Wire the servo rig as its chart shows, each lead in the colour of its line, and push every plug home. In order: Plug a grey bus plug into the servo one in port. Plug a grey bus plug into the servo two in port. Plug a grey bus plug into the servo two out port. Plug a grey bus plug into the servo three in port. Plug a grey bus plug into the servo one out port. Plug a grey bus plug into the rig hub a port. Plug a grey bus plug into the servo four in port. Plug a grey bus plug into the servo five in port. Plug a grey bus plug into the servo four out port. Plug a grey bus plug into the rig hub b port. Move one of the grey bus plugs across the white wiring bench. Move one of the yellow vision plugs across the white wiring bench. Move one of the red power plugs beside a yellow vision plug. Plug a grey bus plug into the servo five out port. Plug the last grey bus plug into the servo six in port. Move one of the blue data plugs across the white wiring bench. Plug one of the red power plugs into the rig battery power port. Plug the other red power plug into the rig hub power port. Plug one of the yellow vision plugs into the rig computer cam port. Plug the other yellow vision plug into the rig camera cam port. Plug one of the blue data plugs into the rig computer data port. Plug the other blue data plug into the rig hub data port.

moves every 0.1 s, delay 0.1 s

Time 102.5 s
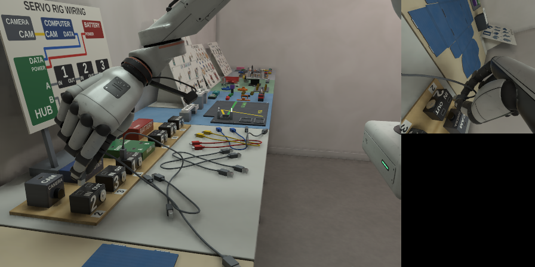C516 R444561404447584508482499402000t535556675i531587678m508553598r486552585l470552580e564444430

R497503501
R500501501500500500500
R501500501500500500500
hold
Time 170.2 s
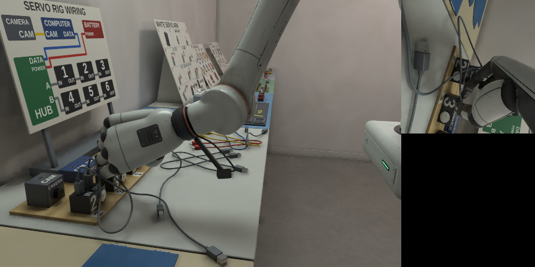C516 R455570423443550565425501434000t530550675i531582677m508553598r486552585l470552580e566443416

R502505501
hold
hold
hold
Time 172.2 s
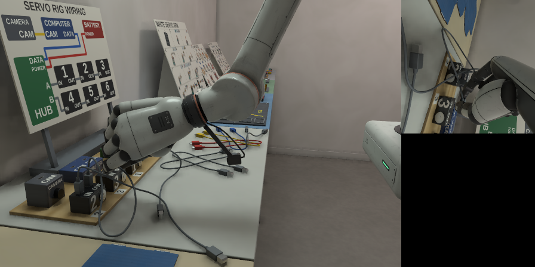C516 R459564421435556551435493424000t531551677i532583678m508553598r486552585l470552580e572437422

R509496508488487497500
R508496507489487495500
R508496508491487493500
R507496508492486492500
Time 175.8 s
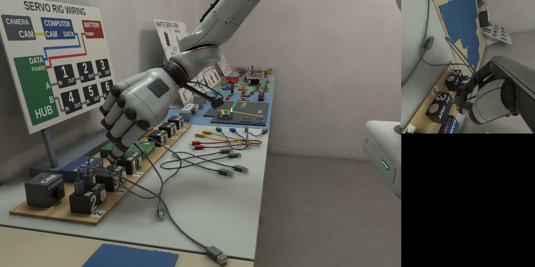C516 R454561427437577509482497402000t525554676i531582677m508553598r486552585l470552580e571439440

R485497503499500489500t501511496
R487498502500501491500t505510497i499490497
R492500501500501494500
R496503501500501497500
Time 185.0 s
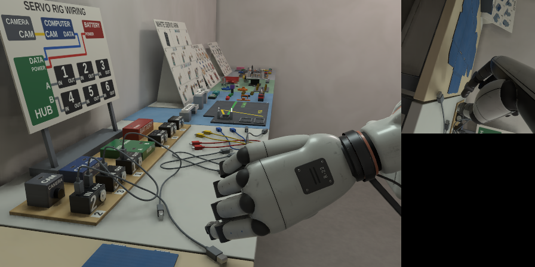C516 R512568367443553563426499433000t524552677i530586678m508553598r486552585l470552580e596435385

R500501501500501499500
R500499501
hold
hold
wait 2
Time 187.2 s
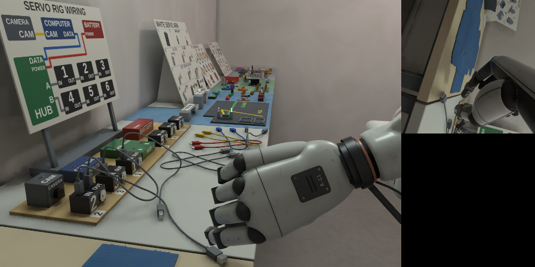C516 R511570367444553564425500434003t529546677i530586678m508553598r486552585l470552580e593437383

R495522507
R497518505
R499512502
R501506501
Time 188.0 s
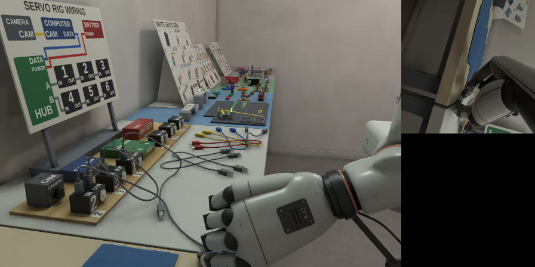C516 R509580369445553564424500435003t529546677i530586678m508553598r486552585l470552580e588444378

Rt499502500i501497500
Ri501494498
Rt499507500i500497499
Rt500514496i500497500
Rt499514496i500494498
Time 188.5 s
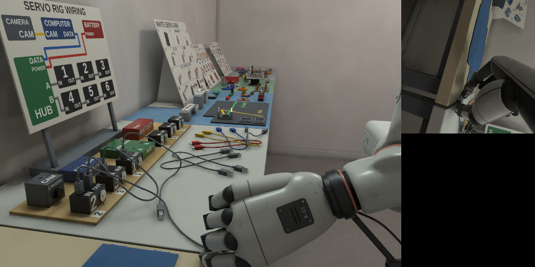C516 R509580369445553564424500435000t528548678i531582677m508553598r486552585l470552580e588444378

Rt500511496
Rt502508498
hold
hold
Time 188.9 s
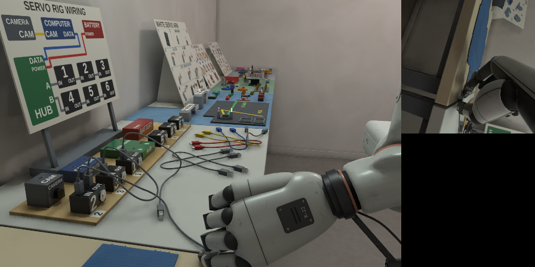C516 R509580369445553564424500435000t528552677i531584678m508553598r486552585l470552580e588444378

R501487502501499500500t502508498i500491497
R501477503501496500500
R502480506502492501500
R502491510503488501500
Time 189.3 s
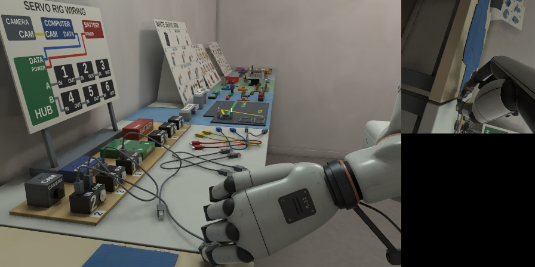C516 R509574370442552562427500431000t529552677i532584678m508553598r486552585l470552580e591438383

R502498511503486501500
R502499512503486500500
R499499510502488500500
R495499508500490500500
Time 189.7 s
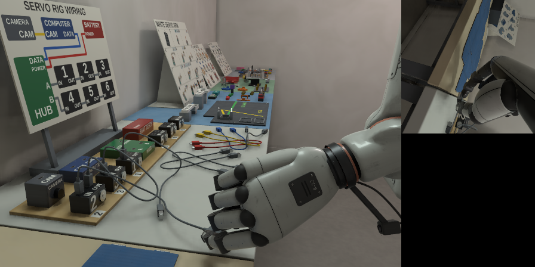C516 R509573373431549553441503420000t529552677i532584678m508553598r486552585l470552580e590436388

R487500508498490501500
R478499508497488502500
R476499510496486501500
R478498513495486501500
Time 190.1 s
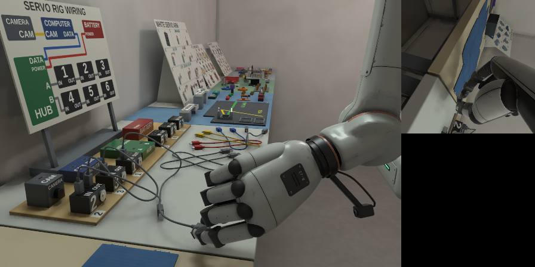C516 R501573376421548538457501410000t529552677i532584678m508553598r486552585l470552580e582436398

R484498516494486500500
R489499517495485500500
R495498519495485499500
R501498521495485498500
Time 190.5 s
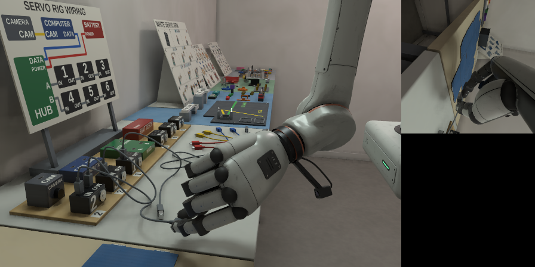C516 R495572380415550519475495403000t529552677i532584678m508553598r486552585l470552580e576436409

R507497523495485498500
R512498523496486497500
R518498524496486497500
R522498524497486496500
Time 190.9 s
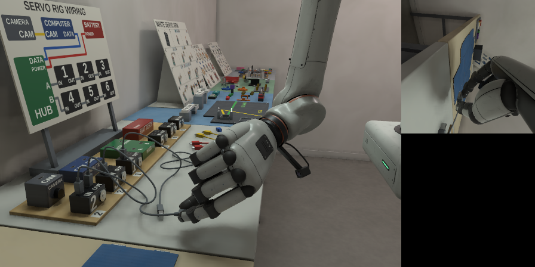C516 R499572389416554495499489401000t529552677i532584678m508553598r486552585l470552580e573436429

R523499523498486496500
R521499520499486497500
R512499516501486499500
R503499513502486500500
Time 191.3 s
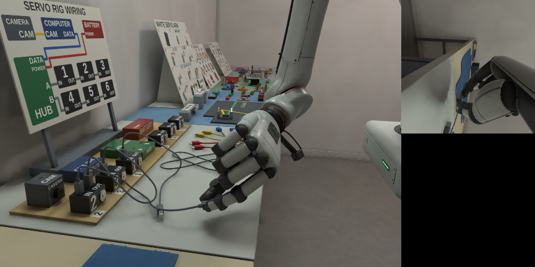C516 R509571397421556475521486403000t529552677i532584678m508553598r486552585l470552579e575436441

R498499511503486500500
R498499510504486501500
R498499509505486501500
R498499509505486501500
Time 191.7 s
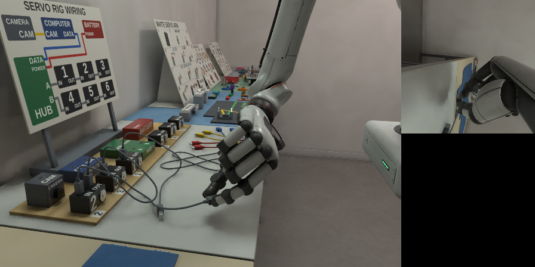C516 R509571401427556461541491409000t529552677i532584678m508553598r486552585l470552579e574437445

R498498510505486501500
R498499514504486501500
R498501523501486501500
R498502532498486500500
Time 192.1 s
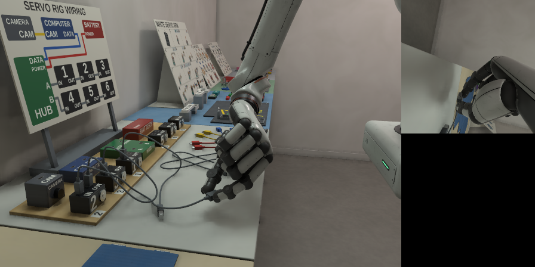C516 R509571406436557449560497420000t529552677i532584678m508553598r486552585l470552580e572440449

R498503536497486500500
R497503534498486500500
R497503531500486501500
R498502528501486501500
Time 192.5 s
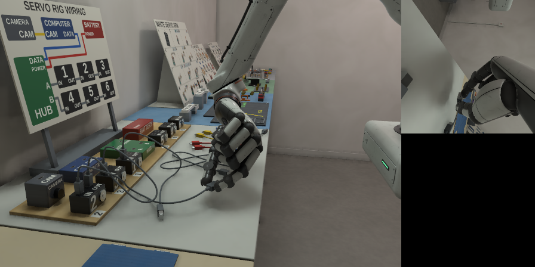C516 R508573420449555434576495436000t529552677i532584678m508553598r486552585l470552579e566450458

R498502526502485501500
R498502523503485501500
R497501522504486501500
R497501521505486500500
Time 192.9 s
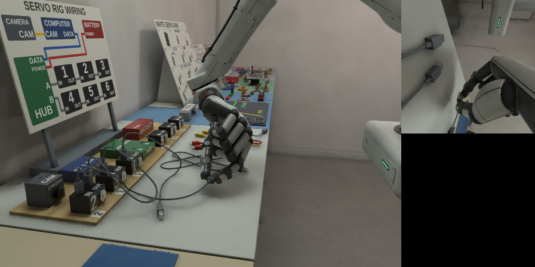C516 R509574431464557426589497455000t529552677i532584678m508553598r486552585l470552579e561457461

R498504519505487500500
R499507517504489500500
R500511514503494500500
R501514510502498501500
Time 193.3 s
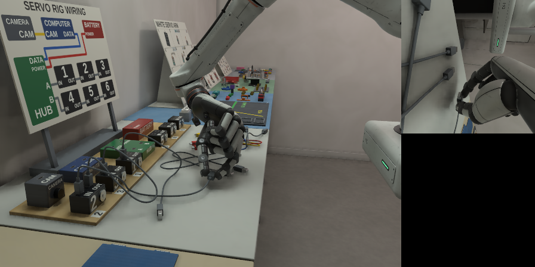C516 R509576439477561424595499470000t529552677i532584678m508553598r486552585l470552579e558462462

R501510505
hold
Rt503508498
R500500499500500500500
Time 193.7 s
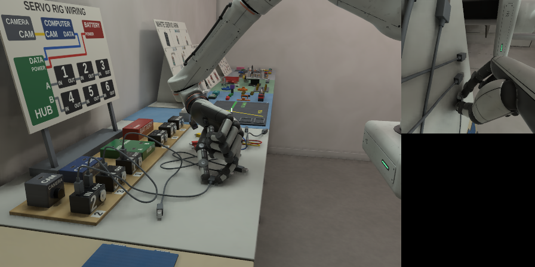C516 R509580442478562424596500472000t529552677i532584678m508553598r486552585l470552579e557465463

Rt504508498
hold
Rt505495500i500502500
Rt506497499i500503500
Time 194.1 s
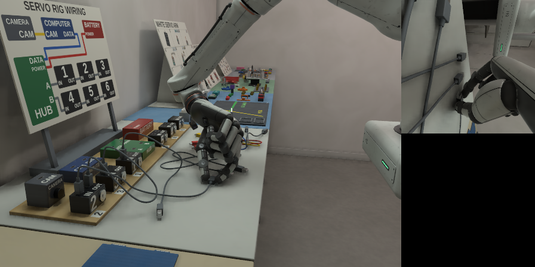C516 R509580442478561424596500472000t531551677i532584678m508553598r486552585l470552579e557465463

hold
Rt506496499i500502500
Rt506493500
Rt505491501i500499500
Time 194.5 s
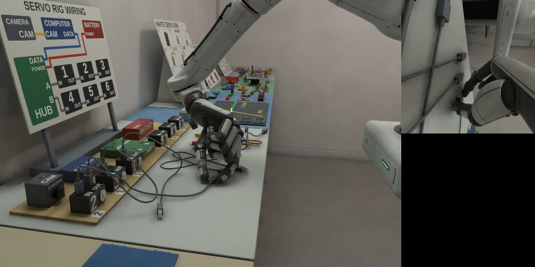C516 R509580442478561424596500472000t532549676i532586678m508553598r486552585l470552579e557465463

hold
Rt505497501
Rt505501501
Rt505502501
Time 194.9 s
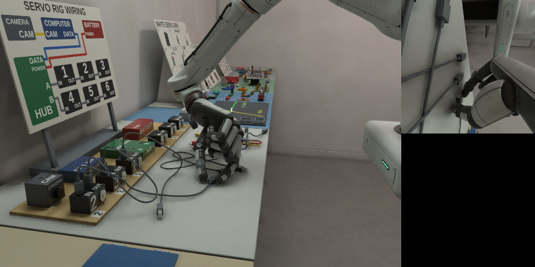C516 R509580442478561424596500472003t532545676i532586678m508553598r486552585l470552579e557465463

hold
Rt504501501
Rt504500501
R501499498t504499500
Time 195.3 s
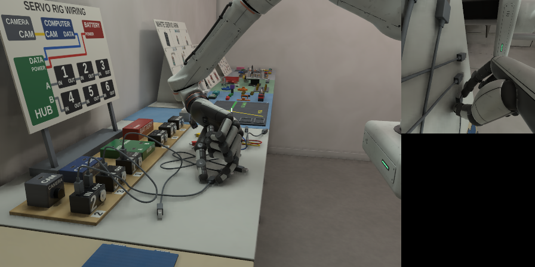C516 R509580442478562424596501472001t532547678i532586678m508553598r486552585l470552579e557465463

R501491498t504497499
R501482498
R500475499t498498499i499500500
R500474499t496500500
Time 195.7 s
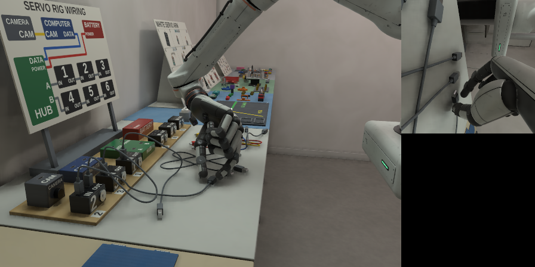C516 R509575442478562425596500472003t536545677i532585678m508553598r486552585l470552579e559460462

R501479500t495501500
R501484499i499500500
R501491499t498501500
hold
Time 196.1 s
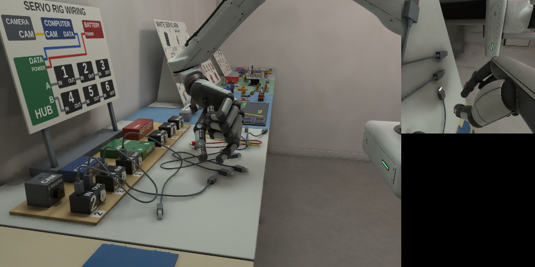C516 R509567442478562425596500472003t531545677i531586677m508553598r486552585l470552579e562457461

R501500500
hold
hold
hold
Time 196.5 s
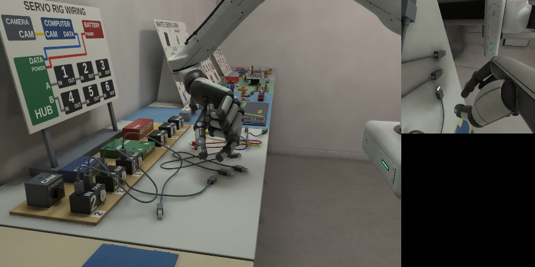C516 R509566442478561424596500472002t530546677i530586677m508553598r486552585l470552579e561457461

hold
R501499499
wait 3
R501497499502504498500
R502493498504509496500
R502490497505513495500
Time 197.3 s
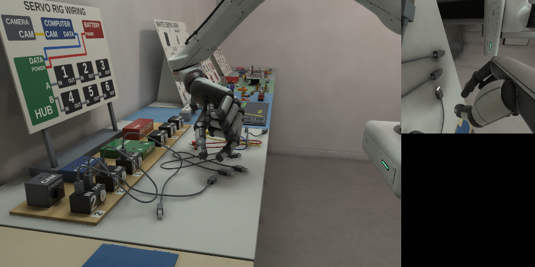C516 R509566441476564427595498468002t530546677i530586677m508553598r486552585l470552579e563454460

R502488497505516495500
R501488497505517494500
R501487498505516494500
R501488497505516494500
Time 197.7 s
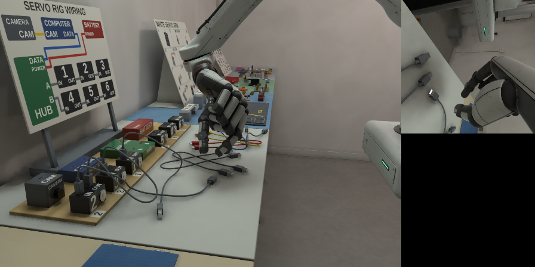C516 R508562441467571438586495449002t530546677i530586677m508553598r486552585l470552579e569447459

R501488497505517494500
R501487496505517494500
R501487497505516495500
R501487497504516495500
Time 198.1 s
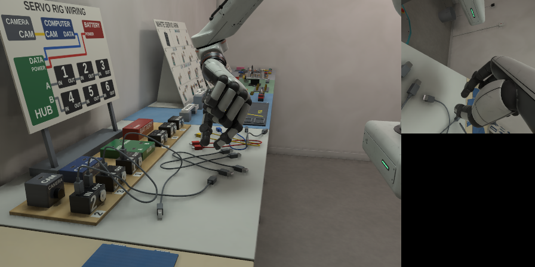C516 R508557440460579454569493428002t530546677i530586677m508553598r486552585l470552579e577438455

R501487497504517495500
R500487496504517496500
R500487496503517496500
R500487497503517496500
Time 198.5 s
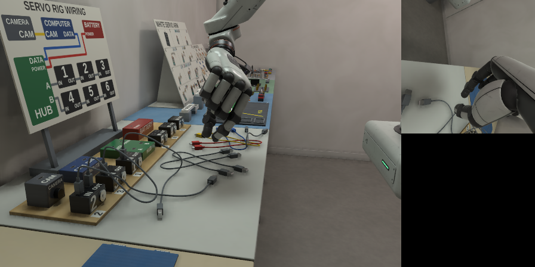C516 R507552439456585473545495411002t530546677i530586677m508553598r486552585l470552579e588429448

R501487498503517497500
R501487497503518497500
R500487497503518497500
R500487497502517498500
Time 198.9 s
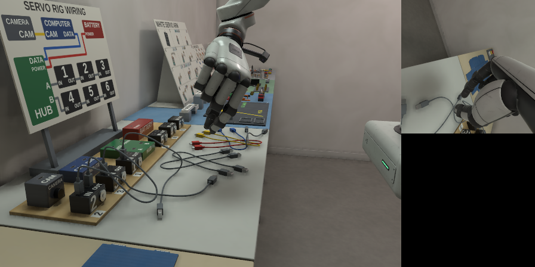C516 R507548439455589488521497402002t530546677i530586677m508553598r486552585l470552579e596424443

R500487498501517498500
R500486498501518499500
R500486498501518499500
R501488498499518500500
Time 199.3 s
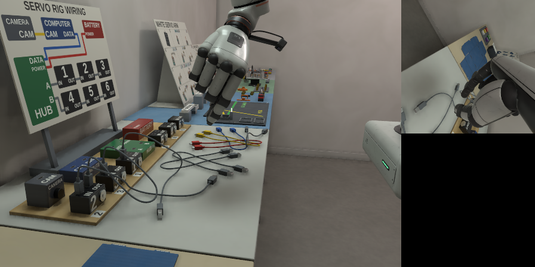C516 R506542439458591504491500400002t530546677i530586677m508553598r486552585l470552579e609420436

R501490499497518501500
R502494500494516503500
R502497501491515505500
R502501502489514506500
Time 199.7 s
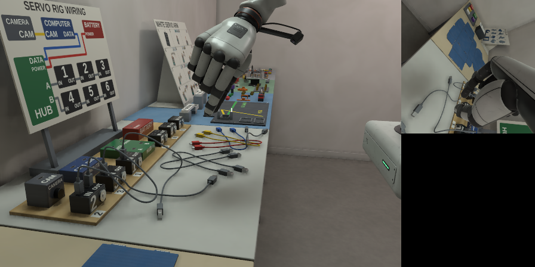C516 R507538439458590509465493407002t530546677i530586677m508553598r486552585l470552579e617418433

R502503502489512507500
R502505502490511507500
R502505501491511507500
R497505501493510506500
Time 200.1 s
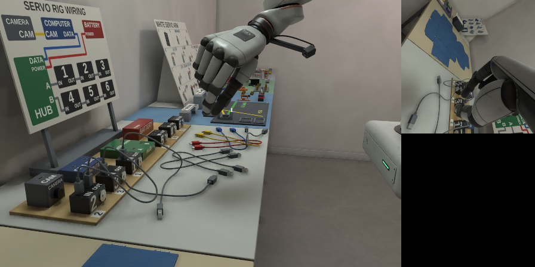C516 R507539439452588503451476416002t530546677i530586677m508553598r486552585l470552579e617418433

R490504501494509506500
R479505502494510507500
R471507503494512509500
R467508502496514511500
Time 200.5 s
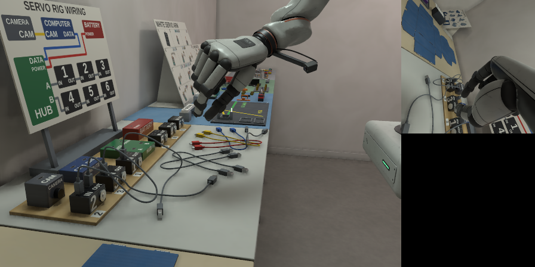C516 R501541440444583502442463428002t530546677i530586677m508553598r486552585l470552579e613419436

R467508501498515511500
R471508500501516510500
R474507499503516509500
R480507497505516507500
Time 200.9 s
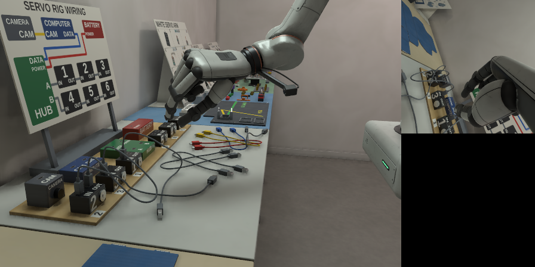C516 R485545441435574515432451446002t530546677i530586677m508553598r486552585l470552579e597423437

R485507495507515506500
R492507494509516504500
R498507493511516502500
R505506492512515499500
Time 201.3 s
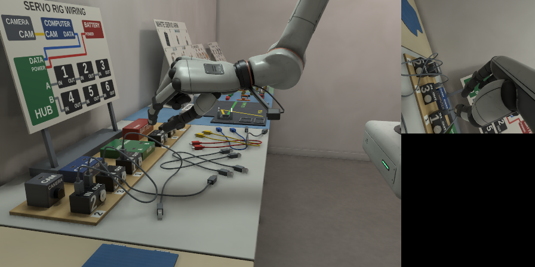C516 R479548441435568534425450457002t530546677i530586677m508553598r486552585l470552579e591425432

R511506492511515497500
R518506491511515496500
R524506490511514494500
R529505490511514492500
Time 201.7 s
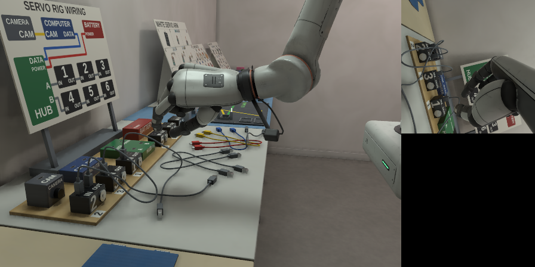C516 R486551439451562561413461470002t530546677i530586677m508553598r486552585l470552579e589426420

R533505490510513491500
R536505490508513490500
R537505492507513489500
R523503494505514490500
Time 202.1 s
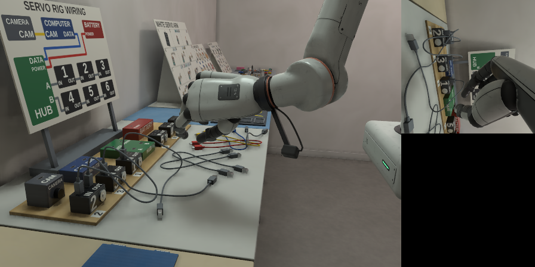C516 R502554436473558577404477484002t530546677i530586677m508553598r486552585l470552579e592426412

R506503496502516492500
R496503498499518493500
R494503499498518494500
R494502499496518494500
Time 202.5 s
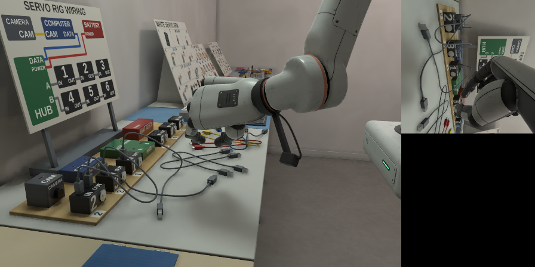C516 R507556435499558581401488507002t530546677i530586677m508553598r486552585l470552579e587430408

R495503500495517494500
R496511501494515495500
R497522502494512497500
R498525502497507498500
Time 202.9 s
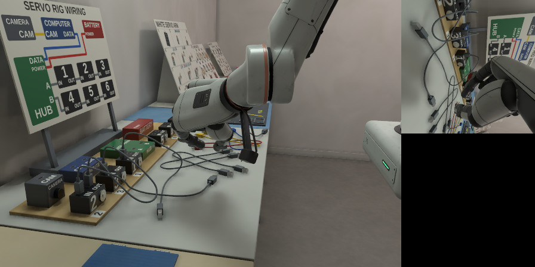C516 R506560435523563574405498531002t530546677i530586677m508553598r486552585l470552579e580435406

R500523501
R501513500
R501504500
R501499501499500501500
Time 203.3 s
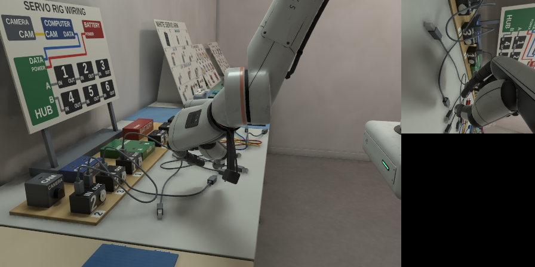C516 R506569435528564572407500536002t530546677i530586677m508553598r486552585l470552579e575439404

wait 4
R501499501
hold
hold
R502506505504500499500
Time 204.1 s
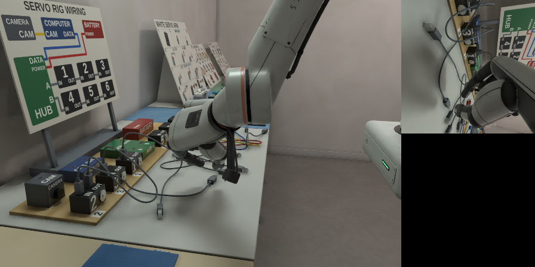C516 R506569435527564571407500536002t530546677i530586677m508553598r486552585l470552579e575438405

R503514508508500497500
R503520509510500496500
R504521509510499496500
R503520506507499497500
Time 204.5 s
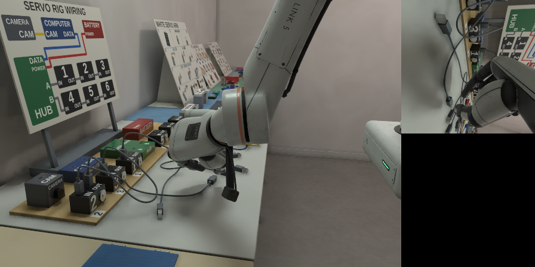C516 R507575438530554578407500536002t530546677i530586677m508553598r486552585l470552579e567448400

R502517503
R501509502
hold
hold
